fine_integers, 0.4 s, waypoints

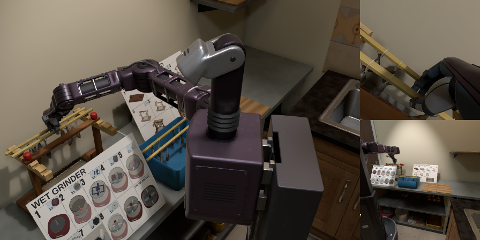R 627 -328 267, 0 1 -100, 84 -55 -1, 5, tips 11 30 104, 20 47 106, 5 48 105, -8 36 47, -18 35 43. Base. Camera 58 624 1079, 11 -79 -60, -99 -14 1
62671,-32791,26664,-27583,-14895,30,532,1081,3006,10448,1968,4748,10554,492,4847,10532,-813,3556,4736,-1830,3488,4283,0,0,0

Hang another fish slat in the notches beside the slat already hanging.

62677,-32858,25324,-27575,-14903,37,0,1281,4206,10048,1875,4108,10341,496,4307,10291,-818,3568,4719,-1805,3491,4278,4,-1,1
